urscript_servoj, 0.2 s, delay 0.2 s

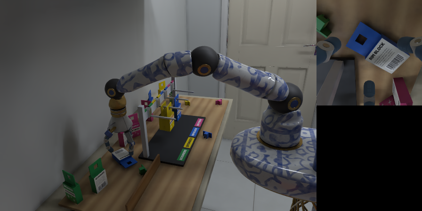R joints -31 55 -24 61 21 67 36, 629 199 101, 1 0 -100, 89 -47 1, 81, tips 0 -49 147, 42 24 147, -42 24 147. Torso joints 583. Base. Camera 147 926 673, 36 -83 -42, -93 -37 -7
servoj([-0.5428, 0.9662, -0.4170, 1.0723, 0.3696, 1.1637, 0.6304])
rq_move(109)
set_thumb([0.000, -0.049, 0.147])
set_index([0.042, 0.024, 0.147])
set_middle([-0.042, 0.024, 0.147])
set_torso([0.583])
set_base([0.000, 0.000, 0.0000])

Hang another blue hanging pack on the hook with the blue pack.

servoj([-0.5393, 0.9730, -0.4249, 1.1042, 0.3839, 1.1338, 0.6708])
rq_move(108)
set_thumb([0.000, -0.049, 0.146])
set_middle([-0.042, 0.024, 0.146])
set_base([0.000, 0.000, 0.0001])
